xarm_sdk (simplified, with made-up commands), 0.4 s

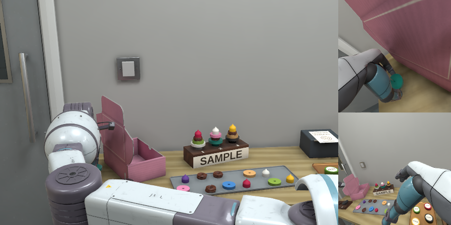R 634 -30 310, 7 78 -62, 94 15 29, 119, tips 21 -14 152, 30 130 154, 6 130 155. L 783 786 37, 0 0 -100, -99 -16 0, 30, tips 21 -21 153, 22 -90 155, 9 -54 84. Base. Camera -534 402 660, 95 9 -31, 8 -100 -2
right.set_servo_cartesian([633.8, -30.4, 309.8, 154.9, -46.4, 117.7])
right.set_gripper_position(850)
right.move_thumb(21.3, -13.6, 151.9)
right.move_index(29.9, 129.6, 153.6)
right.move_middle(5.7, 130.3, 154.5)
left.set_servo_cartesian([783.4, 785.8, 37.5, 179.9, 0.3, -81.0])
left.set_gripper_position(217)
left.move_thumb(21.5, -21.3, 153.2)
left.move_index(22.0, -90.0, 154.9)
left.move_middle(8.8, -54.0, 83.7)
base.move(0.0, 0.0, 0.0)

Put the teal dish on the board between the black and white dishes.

right.set_servo_cartesian([633.6, -30.5, 309.7, 155.0, -46.4, 117.7])
right.move_thumb(21.2, -13.5, 151.9)
right.move_index(30.0, 129.5, 153.6)
left.set_servo_cartesian([771.2, 779.8, 67.3, 179.8, 0.1, -81.5])
left.set_gripper_position(112)
left.move_thumb(22.1, -28.3, 152.7)
left.move_index(22.7, -82.8, 153.9)
left.move_middle(8.8, -53.9, 80.3)
base.move(-0.1, 0.0, 0.0)
